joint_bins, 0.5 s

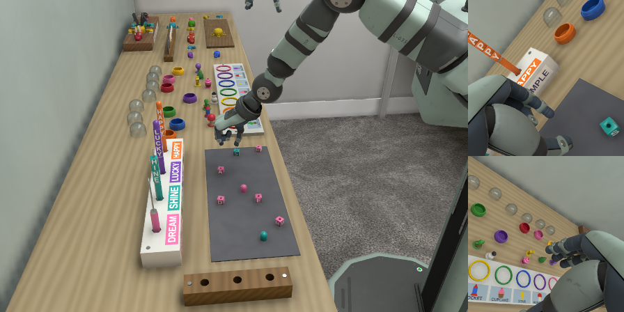R joints 156 29 36 97 58 -17 -18, 546 -266 330, 0 0 -100, 97 -26 0, 81, tips 13 -10 103, 18 89 104, 3 90 105, -11 90 102. L joints 125 -3 22 98 20 11 15, 575 69 64, 1 -14 -99, -100 -9 0, 16, tips 13 -20 105, 12 -59 106, 6 -37 62, -8 -34 55. Torso joints 700. Base. Camera 361 940 600, 19 -82 -54, -98 -22 -1

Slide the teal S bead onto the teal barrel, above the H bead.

128 128 128 128 128 128 128 255 128 128 128 128 128 128 128 128 128 128 128 128 119 118 133 127 130 136 133 51 128 128 128 128 128 128 128 128 128 128 128 128 128 128 128 128
